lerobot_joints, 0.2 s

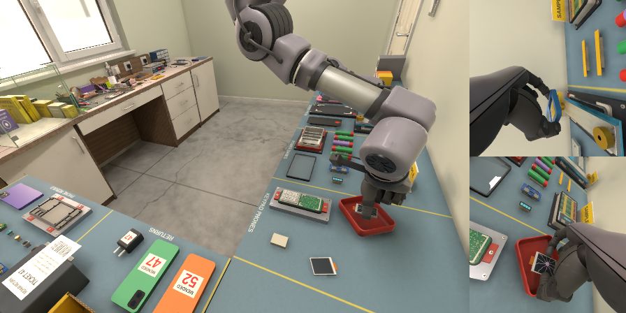R joints 18 -2 52 25 -68 -100, 447 -198 38, 7 -20 -98, 1 98 -20, 18, tips 15 23 109, 23 67 110, 5 45 63, -12 43 57, -28 40 51. L joints -26 -2 79 -123 -18 72, 345 249 113, 40 66 -64, -89 44 -11, 27, tips 14 -18 124, 23 -74 126, 5 -45 62, -12 -43 56, -28 -40 51. Torso joints 726. Base. Camera 464 -631 464, -58 58 -57, 76 65 -10
{"right_j1.pos": 18.2, "right_j2.pos": -1.9, "right_j3.pos": 52.0, "right_j4.pos": 25.4, "right_j5.pos": -68.1, "right_j6.pos": -99.5, "right_grip.pos": 19, "right_thumb_x.pos": 15.0, "right_thumb_y.pos": 23.0, "right_thumb_z.pos": 108.8, "right_index_x.pos": 22.7, "right_index_y.pos": 67.3, "right_index_z.pos": 110.2, "right_middle_x.pos": 5.0, "right_middle_y.pos": 44.8, "right_middle_z.pos": 63.2, "right_ring_x.pos": -11.7, "right_ring_y.pos": 42.6, "right_ring_z.pos": 56.7, "right_little_x.pos": -27.8, "right_little_y.pos": 40.3, "right_little_z.pos": 51.1, "left_j1.pos": -25.8, "left_j2.pos": -2.0, "left_j3.pos": 78.7, "left_j4.pos": -122.7, "left_j5.pos": -18.2, "left_j6.pos": 71.5, "left_grip.pos": 28, "left_thumb_x.pos": 14.4, "left_thumb_y.pos": -17.6, "left_thumb_z.pos": 124.3, "left_index_x.pos": 22.9, "left_index_y.pos": -73.9, "left_index_z.pos": 125.7, "left_middle_x.pos": 5.0, "left_middle_y.pos": -45.4, "left_middle_z.pos": 62.5, "left_ring_x.pos": -11.8, "left_ring_y.pos": -43.0, "left_ring_z.pos": 55.5, "left_little_x.pos": -27.7, "left_little_y.pos": -40.0, "left_little_z.pos": 50.7, "t1.pos": 725.7, "forward.pos": 0.0, "left.pos": 0.0, "turn_left.pos": 0.0}

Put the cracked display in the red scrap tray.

{"right_j1.pos": 20.9, "right_j2.pos": -1.7, "right_j3.pos": 44.1, "right_j4.pos": 26.7, "right_j5.pos": -63.3, "right_j6.pos": -101.7, "right_grip.pos": 3, "right_thumb_x.pos": 16.3, "right_thumb_y.pos": 32.4, "right_thumb_z.pos": 105.2, "right_index_x.pos": 21.7, "right_index_y.pos": 57.9, "right_index_z.pos": 105.7, "right_middle_x.pos": 5.0, "right_middle_y.pos": 44.6, "right_middle_z.pos": 63.9, "right_ring_x.pos": -11.5, "right_ring_y.pos": 42.3, "right_ring_z.pos": 57.1, "right_little_x.pos": -27.6, "right_little_y.pos": 40.4, "right_little_z.pos": 51.1, "left_j1.pos": -25.8, "left_j2.pos": -2.0, "left_j3.pos": 78.7, "left_j4.pos": -122.7, "left_j5.pos": -18.2, "left_j6.pos": 71.5, "left_grip.pos": 12, "left_thumb_x.pos": 18.0, "left_thumb_y.pos": -40.4, "left_thumb_z.pos": 119.4, "left_index_x.pos": 21.0, "left_index_y.pos": -50.5, "left_index_z.pos": 119.4, "left_middle_x.pos": 5.0, "left_middle_y.pos": -44.6, "left_middle_z.pos": 63.2, "left_ring_x.pos": -11.6, "left_ring_y.pos": -42.2, "left_ring_z.pos": 56.2, "left_little_x.pos": -27.4, "left_little_y.pos": -39.7, "left_little_z.pos": 51.1, "t1.pos": 725.8, "forward.pos": -0.1, "left.pos": -0.1, "turn_left.pos": 0.0}
